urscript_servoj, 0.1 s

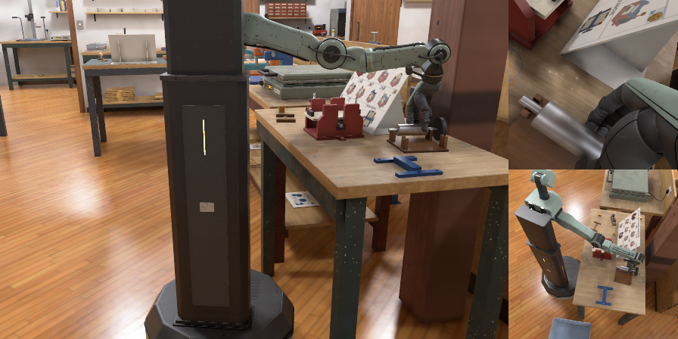R joints 91 65 32 12 -100 -101, 80 -706 928, -41 -8 -91, 89 18 -42, 37, tips 20 27 148, 31 83 151, 8 83 150, -14 48 80. Torso joints 600. Base. Camera -1507 -285 1300, 94 9 -32, 10 -100 0
servoj([1.5860, 1.1425, 0.5601, 0.2106, -1.7462, -1.7578])
rq_move(173)
set_thumb([0.020, 0.027, 0.148])
set_index([0.031, 0.083, 0.151])
set_middle([0.008, 0.083, 0.150])
set_ring([-0.014, 0.048, 0.080])
set_torso([0.600])
set_base([0.000, 0.000, 0.0000])

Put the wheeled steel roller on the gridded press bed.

servoj([1.5866, 1.1423, 0.5610, 0.2104, -1.7466, -1.7580])
rq_move(214)
set_thumb([0.022, 0.054, 0.142])
set_index([0.030, 0.073, 0.147])
set_middle([0.008, 0.072, 0.146])
set_ring([-0.014, 0.048, 0.076])
set_base([0.000, 0.000, -0.0003])
